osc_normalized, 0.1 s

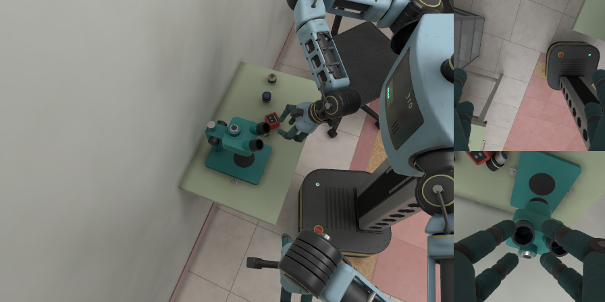R 363 -24 302, 51 -15 -85, 2 99 -17, 22, tips 19 -20 131, 19 19 131, -19 19 131, -19 -19 131. L 353 392 445, 0 0 -100, 0 -100 0, 112, tips 19 66 131, 19 -66 131, -19 -66 131, -19 66 131. Base. Camera 421 436 1124, 13 -41 -90, -99 -10 -10

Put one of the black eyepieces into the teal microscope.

[-0.021, -0.112, -0.069, 0.009, 0.071, 0.057, -0.18, 0.000, -0.018, 0.000, 0.000, 0.019, 0.000, 0.000, 0.017, 0.000, 0.000, -0.019, 0.001, 0.000, -0.003, 0.001, 0.000, 0.000, 0.000, -1.00, 0.000, 0.000, 0.000, 0.000, 0.000, 0.000, 0.000, 0.000, 0.000, 0.000, 0.000, 0.000, 0.000, 0.000, 0.000]
